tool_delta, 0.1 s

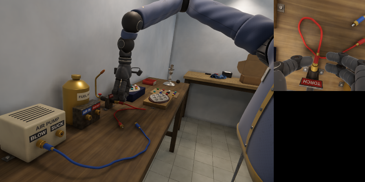R -44 268 762, 2 100 -1, -26 0 -97, 29, tips 0 -27 159, 15 25 160, -15 25 160. Base. Camera 1136, 3 28 96, 100 -9 0

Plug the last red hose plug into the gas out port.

R509513488502482480499t500501499i500500500m500500500 B500500500
